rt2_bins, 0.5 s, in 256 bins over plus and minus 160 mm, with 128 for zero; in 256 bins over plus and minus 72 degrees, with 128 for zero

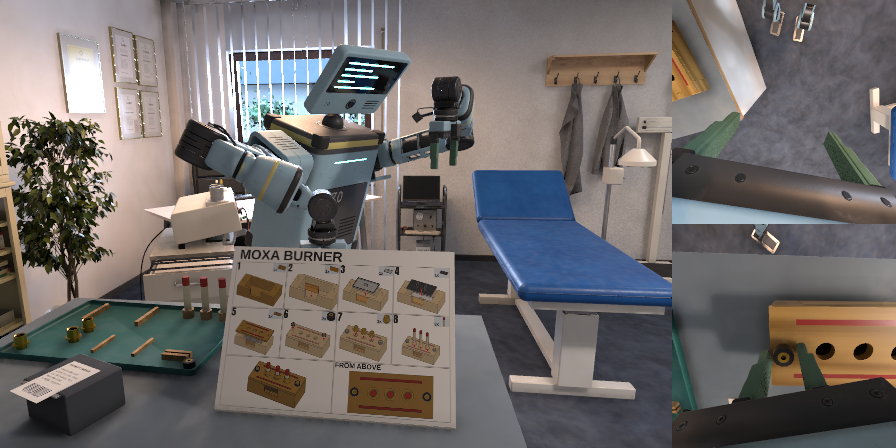R 343 -397 100, -1 0 -100, 71 70 -1, 33. L 428 60 373, 0 0 -100, 0 100 0, 110. Base. Camera 1073 -1267 512, -61 77 -21, 79 62 -1

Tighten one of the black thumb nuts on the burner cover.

0 128 128 128 128 127 151 213 128 128 128 128 128 128 0 128 128 128
